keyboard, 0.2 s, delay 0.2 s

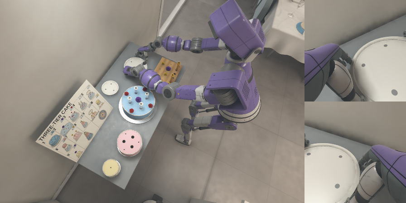R 1 1164 947, -17 93 -33, -89 0 45, 62, tips 13 -6 124, 14 99 125, 6 43 74, -10 40 66. L -74 1164 798, 10 97 20, 89 0 -45, 65, tips 13 7 124, 14 -102 125, 6 -44 74, -10 -40 66. Base. Camera 1901, 8 90 43, 100 -8 0

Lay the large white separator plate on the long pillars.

R> r17 s2 x14 index 0 -2 0 L> r17 s2 x16 thumb 0 -1 0
